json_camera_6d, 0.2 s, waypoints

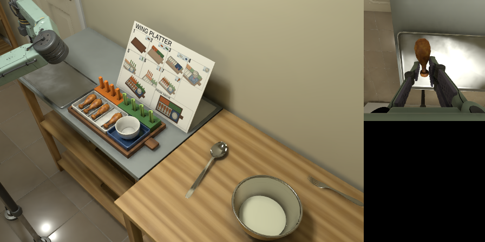R -669 -333 1612, 0 68 74, 77 48 -43, 21. Base. Camera 1035, 0 -68 -74
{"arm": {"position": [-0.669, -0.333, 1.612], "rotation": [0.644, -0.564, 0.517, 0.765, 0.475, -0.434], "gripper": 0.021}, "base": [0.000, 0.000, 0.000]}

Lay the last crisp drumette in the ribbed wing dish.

{"arm": {"position": [-0.630, -0.306, 1.576], "rotation": [0.650, -0.560, 0.514, 0.760, 0.480, -0.438], "gripper": 0.018}, "base": [0.000, 0.000, 0.000]}
